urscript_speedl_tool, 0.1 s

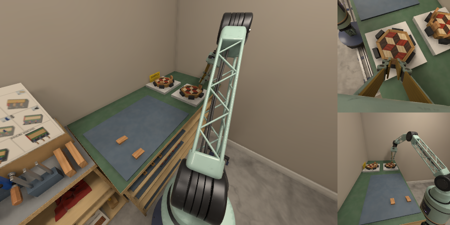R 316 473 992, -40 90 -16, -37 0 93, 18. Base. Head -52 41. Camera 601, 0 66 75, 100 0 0

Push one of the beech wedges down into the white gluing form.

speedl(in_tool([-0.015, -0.004, -0.024, -0.04, -0.05, 0.03]), a=5)
rq_move(185)
set_base([0.000, 0.000, 0.00])
set_head([0.00, 0.00])
